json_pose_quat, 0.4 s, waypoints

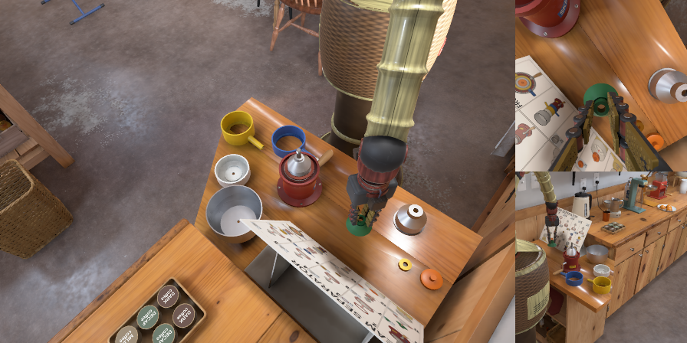R 179 -643 125, 1 -1 -100, 75 66 0, 22. Base. Camera 209 -1047 921, -35 43 -83, 87 49 -11
{"arm": {"position": [0.179, -0.643, 0.125], "rotation": [0.005, 0.414, 0.910, -0.004], "gripper": 0.022}, "base": [0.000, 0.000, 0.000]}

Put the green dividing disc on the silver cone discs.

{"arm": {"position": [0.075, -0.604, 0.225], "rotation": [0.000, 0.414, 0.910, -0.001], "gripper": 0.016}, "base": [0.000, 0.000, 0.001]}
